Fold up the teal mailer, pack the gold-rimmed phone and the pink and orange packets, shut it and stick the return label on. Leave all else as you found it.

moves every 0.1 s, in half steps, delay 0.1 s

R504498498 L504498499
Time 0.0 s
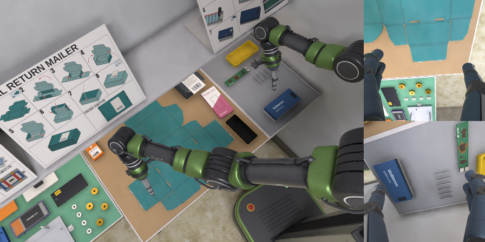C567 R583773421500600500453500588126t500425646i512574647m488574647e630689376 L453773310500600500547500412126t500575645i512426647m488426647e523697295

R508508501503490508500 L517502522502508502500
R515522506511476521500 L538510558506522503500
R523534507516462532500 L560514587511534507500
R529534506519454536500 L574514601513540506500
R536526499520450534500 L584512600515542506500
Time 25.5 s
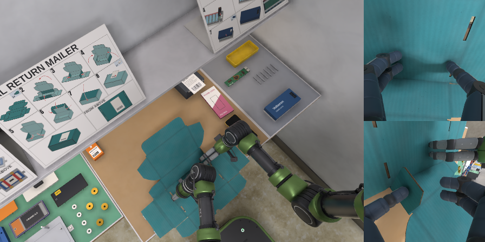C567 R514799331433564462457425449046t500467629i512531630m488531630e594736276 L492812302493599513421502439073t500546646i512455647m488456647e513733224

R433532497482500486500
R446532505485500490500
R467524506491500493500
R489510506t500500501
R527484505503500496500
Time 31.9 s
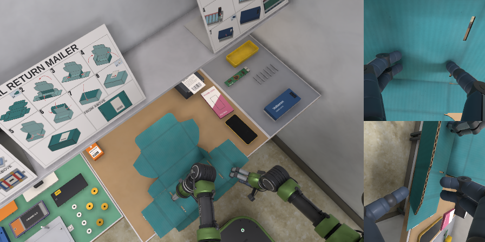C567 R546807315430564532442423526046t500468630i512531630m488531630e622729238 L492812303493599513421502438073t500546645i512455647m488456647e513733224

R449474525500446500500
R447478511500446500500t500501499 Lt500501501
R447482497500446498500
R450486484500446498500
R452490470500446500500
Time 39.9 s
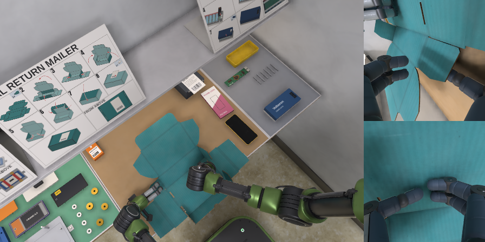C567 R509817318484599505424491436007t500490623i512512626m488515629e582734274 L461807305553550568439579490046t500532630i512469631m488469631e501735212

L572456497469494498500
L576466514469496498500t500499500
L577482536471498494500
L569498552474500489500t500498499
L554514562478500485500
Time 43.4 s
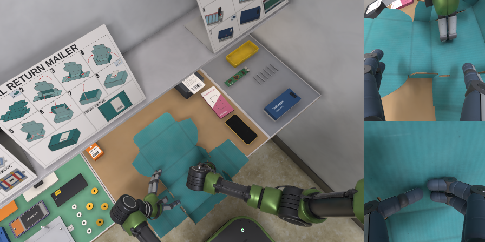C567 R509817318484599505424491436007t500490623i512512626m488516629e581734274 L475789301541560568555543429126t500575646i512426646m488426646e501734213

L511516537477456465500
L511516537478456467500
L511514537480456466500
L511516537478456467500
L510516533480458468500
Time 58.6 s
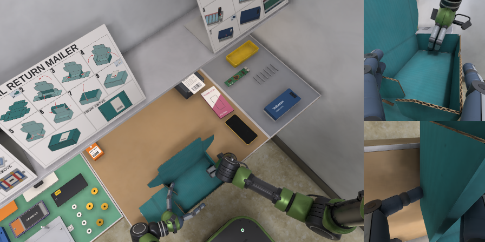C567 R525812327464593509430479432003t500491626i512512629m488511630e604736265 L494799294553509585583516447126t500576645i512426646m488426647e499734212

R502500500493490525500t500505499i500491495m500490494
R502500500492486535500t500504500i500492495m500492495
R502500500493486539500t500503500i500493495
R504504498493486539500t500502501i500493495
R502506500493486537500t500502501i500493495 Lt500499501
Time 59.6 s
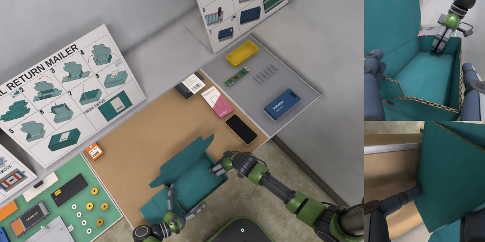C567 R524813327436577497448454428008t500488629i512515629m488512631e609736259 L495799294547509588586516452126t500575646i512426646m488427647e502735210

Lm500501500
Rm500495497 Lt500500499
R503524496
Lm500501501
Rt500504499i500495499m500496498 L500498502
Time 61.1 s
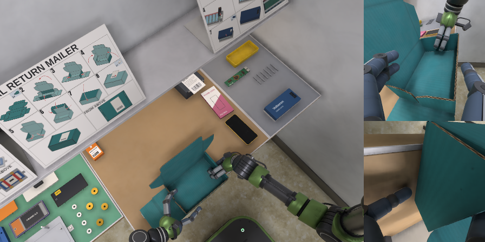C567 R524813327437577501447458426042t500473628i512536634m488529631e611736258 L492789288545519587578538451105t500572645i512450647m488450647e514737199

R499494496521514487500t500495501i500493496 L487490475503512540500i500513487m500513487
R498492496522516485500i500491496 L487490475503510542500i500512487m500512487
R498492496522518485500t500499500 L486490474503510542500i500510491m500511491
R498492496524516483500t500501500 L486490474503510542500i500510496m500510496
R498496496524516483500 L486490474503510540500t500497500i500503499m500503499
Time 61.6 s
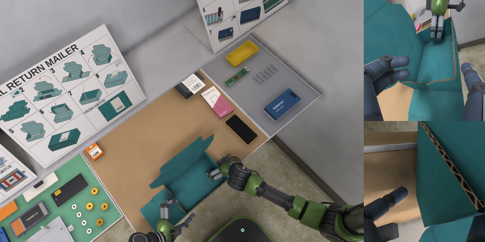C567 R524812327445581518437474427048t500466630i512532631m488531631e613735260 L489787283545531584559561446085t500572645i512470632m488470632e519736195

R495500495524516483500 L486490474503510540500t500491501i500500499m500499499
R493504493522518485500t500501500 L486492474503510540500t500497500i500503500m500503500
R493508493520518485500 L486490474503510540500t500492500i500505500m500505500
R495512495517514490500 L486492474503510540500t500490499
R498518496511508493500 L486490474503510542500t500489499
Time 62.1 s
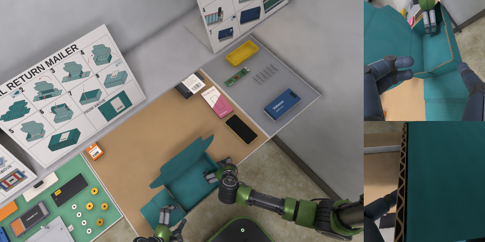C567 R523813326460582540425496434046t500468630i512532631m488531631e609736264 L485785277540543581531577444069t500564646i512477630m488477630e525735191

R499522496 L486492474503512542500t500489499
R502522498 L488492471503512542500t500488500
R504520498 L486496470503512540500t500487495
L486500468503512538500t500487491
R508518499i500503505 L483508466501516538500t500486485
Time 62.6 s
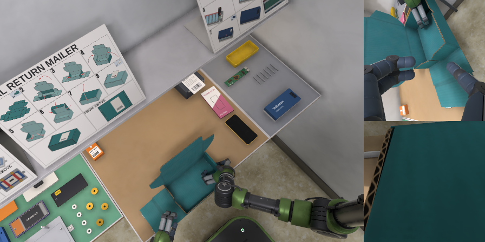C567 R522815326462581544423499436045t500468630i512529627m488531631e605736266 L481784271532552579502583445048t500544643i512479630m488479630e532734186

L483520460499518536500t500488488
Ri500505506 L480538452496522529500t500489493
Ri500505507 L479556446492524517500t500490498
Ri500506508 L479568444489526509500t500500499i500501500m500502500
L479568448487526508500t500498498i500503499m500504499
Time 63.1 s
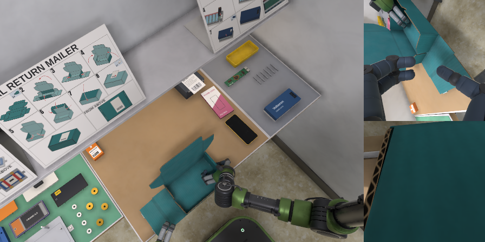C567 R522815326462581544423499436045t500468630i512529627m488531631e605736266 L477791261532560573476580445030t500526630i512479630m488479630e537733185

Ri500507508 L487550463t500499500i500501500m500501500
Ri500508508 Lt500495499i500501499m500501499
Ri500509508 Lt500493498i500503499m500502499
Ri500510509 L502500500498502500500t500498501i500498501m500498501
hold
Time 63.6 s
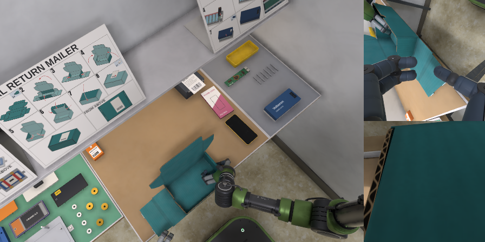C567 R522814326462582543424498436045t500468630i512529628m488531631e605736266 L475799254537564567468577444022t500521628i512482629m488482629e535734188

Ri500511509 Lt500501502
L496506502
Ri500512508 L485536506500502500500
L475570511500506500500
Ri500513508 L480598515
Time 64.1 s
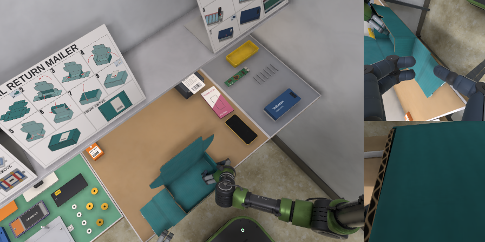C567 R522814326462581543424498436045t500468630i512529629m488531631e606736265 L474802255539564566468577445026t500522630i512479631m488479631e534734189

Ri500513508 L491604521
Ri500514508 L495576539
L491536558
Ri500515508 L487484556498504502500
Ri500516509 L489446542498508500500
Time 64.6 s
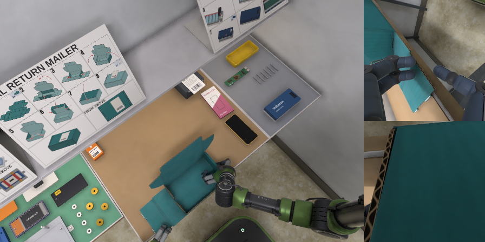C567 R522814326462582543424498435045t500468630i512529629m488531631e606736265 L471818262540564566467577445026t500522630i512479631m488479631e523736193

L496422529500514500500
L504416528500516500500
Ri500516508 L510416533500518500500
Ri500517508 L515420538500518500500
L522424544500520500500t500499499
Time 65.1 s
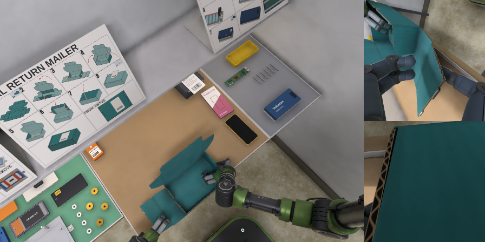C567 R522814326461582543424498435045t500468630i512530630m488531631e606736265 L472802269546565561461576449027t500523630i512479631m488479631e521736194

L528430549502520498500
Ri500517508 L535438554502520498500
Ri500518508 L540446559500520498500
L546456563500518500500
L549464566502518498500
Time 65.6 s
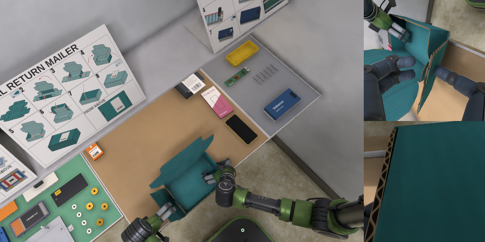C567 R522814326462582543424498435045t500468630i512530630m488531631e606736265 L479788279554565553454576455026t500523629i512479631m488479631e517736196

L551476564507516493500t500498500
Ri500519508 L548490562510514487500
L540510559510508487500
L529526555
L509536535497502504500
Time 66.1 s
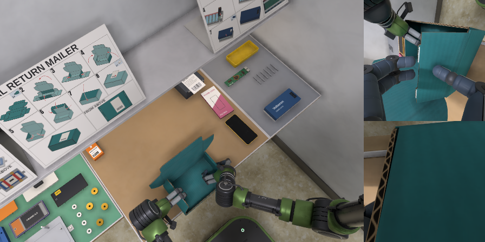C567 R522814326461582543424498435046t500468630i512530630m488531631e606736265 L488785291563559550454580463025t500521629i512479631m488479631e513736201

L491540511486500518500t500501500
Ri500519507 L479540493478500529500
L476540485474500532500t500504502
Ri500519507 L480538484472500534500
Ri500519507 L487534490472500534500t500509503i500497500m500496500
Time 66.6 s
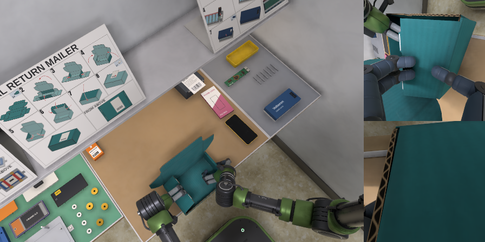C567 R522814326461582543424498435046t500468630i512531630m488531631e606736265 L486793294554573542443568455023t500520628i512479631m488479631e511736204

L493538495470500536500t500511502i500495500m500494500
L500542498470500536500i500494500m500494500
L500542502471500538500t500503500m500495500
Rt500504500i500505506m500496500 L500536502473500538500t500498500
R504518499500498498500t500505500i500498502m500495500 L502534504475498540500t500497499m500499500
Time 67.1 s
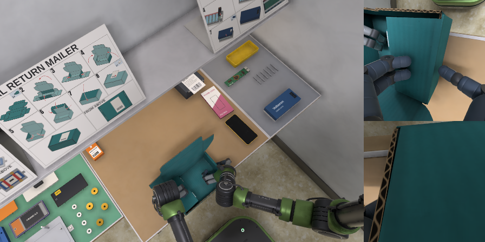C567 R522814326461582543424498435046t500468630i512531630m488531631e606736265 L485801292532591525428541443040t500530630i512472630m488472630e511736208

R504514499498498500500t500505500i500496502m500495500 L503532506483498541500
R508510501496496501500t500505500i500496502m500495500 L503532510497498541500m500502500
R510506503494496503500t500505500m500495500 L504532512509498541500i500501501
R510502503494496503500t500505500m500495500 L501538510515498536500m500502500
R510500503495496505500t500505500m500495500 L499544506514498528500t500496500i500499501m500504500
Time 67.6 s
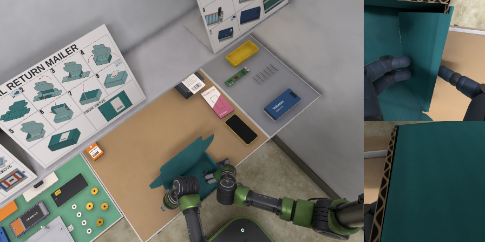C567 R522814326459582540425495434034t500475630i512529629m488524630e607736265 L484807294507598519422517440038t500527629i512472630m488473630e512736211

R508498501495496505500t500505500i500495501m500495500 L494534503512500517500t500500501m500505500
R506496501495494505500t500505500i500495500m500495500 L494518499511500507500m500505500
R504492501493494505500t500505500i500495500m500495500 L493506495510502501500t500496498i500503499m500502499
R504490501493496505500t500505500i500495500m500495500 L495500493508502499500t500487493i500510497m500507497
R504490499493496505500t500505500i500495500m500495500 L495498493508502499500t500480488i500515494m500513494
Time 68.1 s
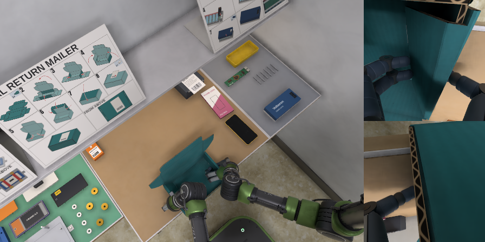C567 R524814327455583533428488432019t500483630i512523631m488516630e610736263 L483813295495596528420513441034t500526629i512472630m488476630e513736207

R504492501493496505500t500501500i500495500m500495500 L495496495508502499500t500482489i500514494m500514494
R504494501492496503500i500495500m500495500 L498496496508502497500t500485493i500513495m500513495
R504494501492496503500i500495500m500495500 L498498496508502497500i500512496m500513495
R504494501490496501500t500500499i500495500m500495500 Lt500488495i500512496
R504496501490496501500i500495500m500495500 L500500498506502497500t500488495i500512496m500514495
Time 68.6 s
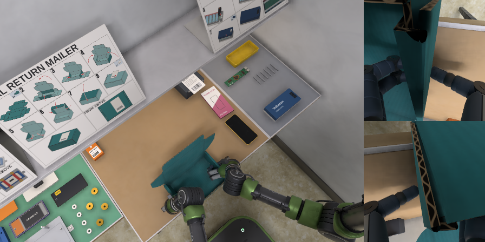C567 R524812327452583528430483431012t500484630i512516631m488510631e611736262 L482812294497594533420517443017t500515624i512481628m488482628e513736203

R504496501i500495500m500500499 L500500498508502497500t500488495i500512496m500513495
Ri500495500m500501499 L499500496
Ri500495500 L499498496506500499500t500488494i500511496m500513495
Ri500495500 Lt500489496i500508497m500511496
Rt500501499i500499499m500499499 Li500509497m500512495
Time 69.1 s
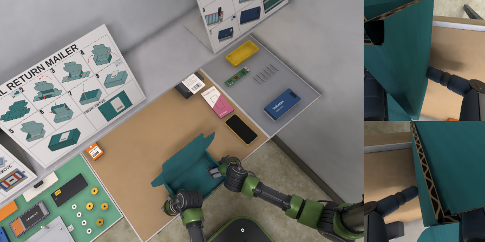C567 R525812328451584523431479431009t500483630i512509631m488509631e611736261 L482812294499593537419521445004t500510624i512488627m488489627e514736201

Rt500509495i500495496m500494497 Lt500489495i500510496m500513494
Rt500516490i500490493m500489494 Lt500488494i500511495m500514493
Rt500519486i500487491m500486491 L500500500502500498500t500489494i500510495m500513493
Rt500517488m500487492 L500500500511504494500t500491496i500507496m500510494
Ri500487492m500487492 L500502498523510489500t500493497i500505497m500509495
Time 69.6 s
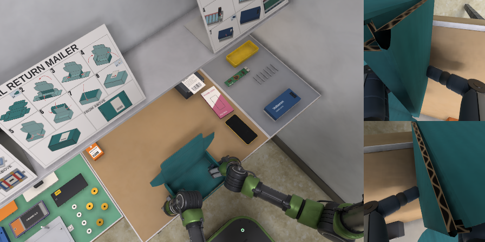C567 R525812328451584523431479431003t500486628i512507629m488507629e611736261 L482812294499593538419521445003t500510626i512489629m488489629e514736201

L501502496532514486500t500495499i500504498m500508496
L501502496534514483500t500496499i500504498
L502504498536514483500t500497500i500504498m500508495
L500506498534512485500m500507494
R500500500 L500510498525508491500t500497500i500504497
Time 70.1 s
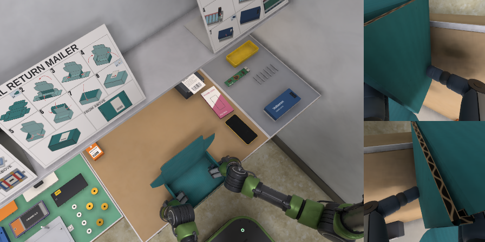C567 R525812328451584523431479431003t500487627i512507629m488507629e611736261 L482813294513581557418541460005t500511627i512487630m488488631e516736192

L500514498t500497500
L502520498
L502524498504502499500t500498501
L502524498
Lt500496499i500505499m500506497
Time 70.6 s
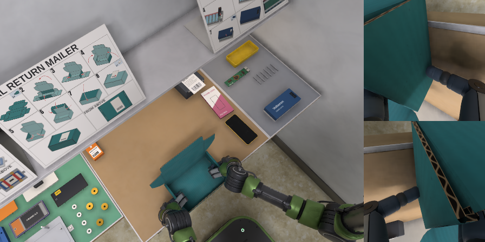C567 R525811327451584524431479431003t500487627i512507629m488507629e611736261 L482814295516577562419546464007t500511627i512485630m488488631e518736191

Rt500516491m500486492
hold
Li500505498
hold
hold
R496500502494498497500 L503514496497498506500
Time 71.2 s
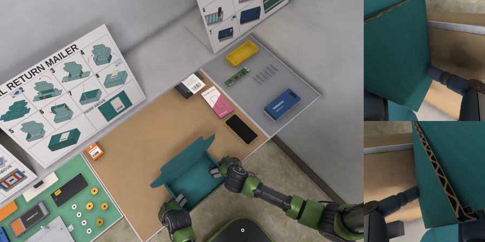C567 R525812327451584524431479431003t500487627i512507630m488507629e611736261 L482814295516577562419546464007t500510627i512485630m488487631e517736191

R493498507489498491500 L503506496486492518500
R486496514487500492500 L504496498479486527500
R479496523491500493500 L502486500478482531500
R475496525494500497500 L491482511481484525500
R475498527496500497500 L479482525484488516500t500496498m500504497
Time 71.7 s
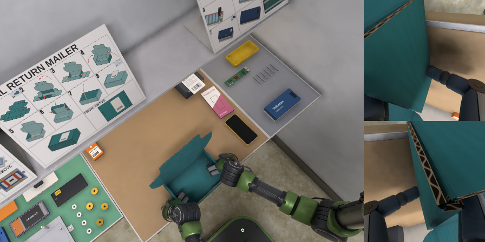C567 R523812330455587518431479431003t500486628i512506630m488507629e607736263 L482813294500585552417529453005t500510627i512486629m488489631e516736192

R475498525t500516490m500485490 L467490539489494507500i500503499
R475500527496502499500t500514492i500489493m500487492 L460494546492498501500t500496498m500503498
R480500521496502497500t500506497i500495497m500494497 L466498537494498499500t500498499i500501500m500501499
R489498511495502495500t500499500i500500499m500500501 L480498521492498499500t500501500i500499500m500500501
R498498500497502492500t500498500i500501500m500502501 L495498505492498499500t500502500i500498500m500499500
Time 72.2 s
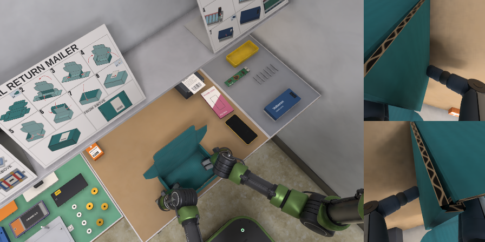C567 R518811336457589516430478432004t500486628i512507630m488507629e600736268 L475812302495589546418522448006t500511628i512487629m488488631e513736204

R502498498497502492500t500497499i500502499m500503500 L502496498492498499500t500503500i500496500m500498500
R502498498497502492500t500497499i500503499m500504499 L502496498492498499500t500504500i500495500m500496499
R502496498495500493500t500498500i500507499m500506499 L502496500492498499500i500497500m500496499
R500480498493500493500t500490501i500515500m500513500 L500480500492500497500t500511501i500490501m500489500
R500460500493500493500t500482506i500521501m500520501 L500460498491500495500t500519503i500483506m500483502
